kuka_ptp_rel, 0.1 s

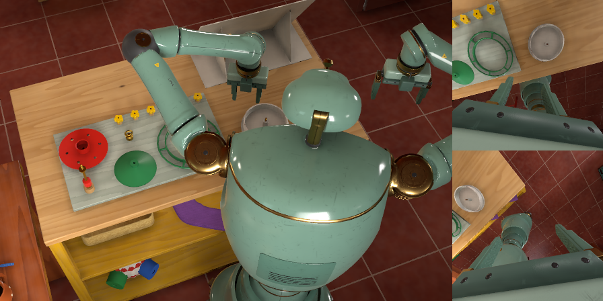R joints 123 57 -82 126 -110 133 -155, 340 -233 1170, 0 0 -100, 0 -100 0, 110. L joints 128 44 -114 127 133 -90 102, 378 171 1049, 0 -1 -100, -2 -100 1, 58. Torso joints 326. Camera -683 128 2393, 54 5 -84, 12 -99 2

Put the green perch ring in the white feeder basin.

L: PTP_REL {A1 -2.88, A2 1.19, A3 -1.34, A4 0.82, A5 -4.49, A6 1.36, A7 -0.45}
L: GRIP(46.0)
